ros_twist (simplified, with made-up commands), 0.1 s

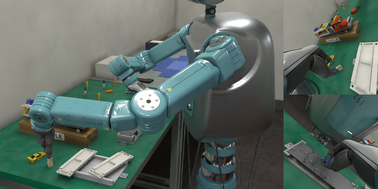R 312 -29 55, -2 -1 -100, -94 33 2, 10, tips 15 33 124, 24 59 126, 6 59 125. L 624 298 58, 0 0 -100, -52 86 0, 9, tips 15 -30 124, 15 -64 125, 6 -44 74. Base. Camera 308 1164 589, 2 -93 -36, -100 -2 1

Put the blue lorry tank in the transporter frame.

right_twist: {linear: {x: 0.002, y: -0.003, z: -0.022}, angular: {x: 0.00, y: 0.00, z: 0.00}}
right_gripper: {position: 0.000}
right_thumb: {thumb_x: 0.000, thumb_y: 0.000, thumb_z: 0.000}
right_index: {index_x: 0.000, index_y: 0.000, index_z: 0.000}
right_middle: {middle_x: 0.000, middle_y: 0.000, middle_z: 0.000}
left_twist: {linear: {x: 0.000, y: 0.000, z: 0.000}, angular: {x: 0.00, y: 0.00, z: 0.00}}
left_gripper: {position: 0.009}
left_thumb: {thumb_x: 0.000, thumb_y: 0.000, thumb_z: 0.000}
left_index: {index_x: 0.000, index_y: 0.000, index_z: 0.000}
left_middle: {middle_x: 0.000, middle_y: 0.000, middle_z: 0.000}
cmd_vel: {linear: {x: 0.000, y: 0.000}, angular: {z: 0.00}}
